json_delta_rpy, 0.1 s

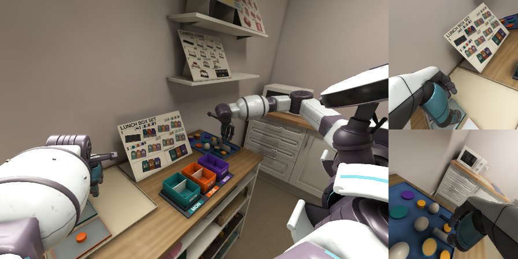R 702 -389 99, 0 0 -100, -2 -100 0, 17, tips 21 40 153, 34 77 154, 9 77 155. L 754 410 156, 0 0 -100, -92 39 0, 44, tips 22 -26 153, 34 -90 155, 9 -90 154. Base. Camera 178 552 628, 60 -69 -41, -73 -68 7

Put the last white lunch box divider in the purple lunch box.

{"right": {"position": {"x": 0.3, "y": 0.0, "z": -8.7}, "rotation": {"roll": -0.2, "pitch": -0.2, "yaw": -0.2}}}
